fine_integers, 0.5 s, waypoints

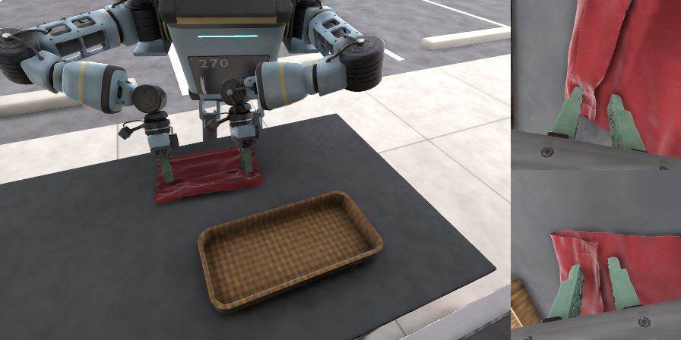R 468 -184 25, 48 9 -87, -85 -20 -49, 29. L 446 33 25, 49 9 -86, -84 -19 -50, 30. Base. Camera 969 -2 552, -69 8 -72, 9 100 2
46827,-18441,2502,-21248,16932,-4612,2893,44622,3346,2458,-21044,16958,-4758,2967,0,0,0

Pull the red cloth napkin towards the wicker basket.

41551,-18956,6524,-23142,18740,-1975,3493,38099,2978,6335,-23129,18818,-1990,3467,-6,-1,0
